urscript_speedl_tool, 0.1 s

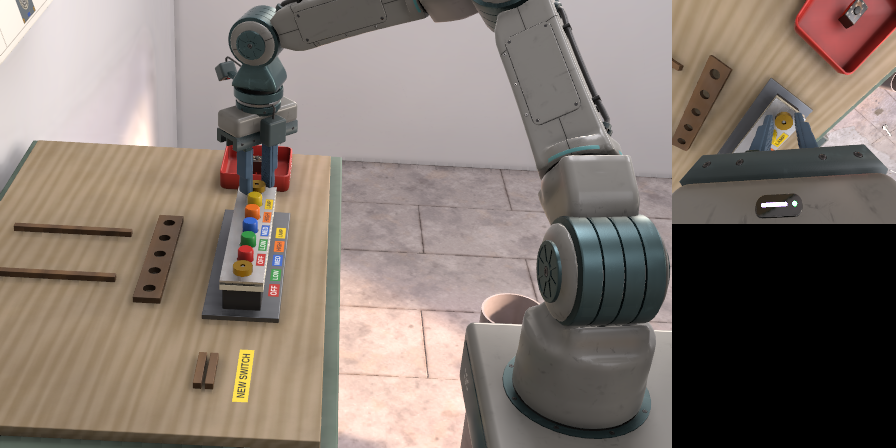R -77 703 1342, 0 100 0, 74 0 67, 30. Base. Camera 1661, 3 50 87, 100 -5 0

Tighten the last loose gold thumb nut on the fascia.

speedl(in_tool([0.000, 0.000, 0.000, 0.00, 0.00, 1.38]), a=5)
rq_move(255)
set_base([0.000, 0.000, 0.00])
